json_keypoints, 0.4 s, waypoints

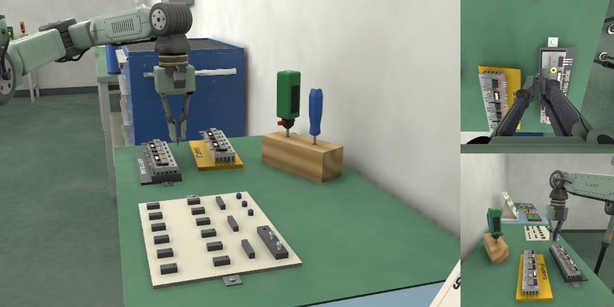R 602 80 860, 1 -1 -100, -100 -3 -1, 8. Base. Camera 499 -941 1130, 20 93 -30, 98 -22 -1
{"arm": {"points": [600.6, 81.6, 980.3, 615.7, 80.8, 860.5, 587.4, 79.8, 860.2]}, "base": [0.0, 0.0, 0.000]}

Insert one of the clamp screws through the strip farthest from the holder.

{"arm": {"points": [575.1, 176.2, 978.9, 588.3, 176.5, 858.9, 561.2, 175.5, 859.0]}, "base": [-0.5, 0.1, 0.000]}
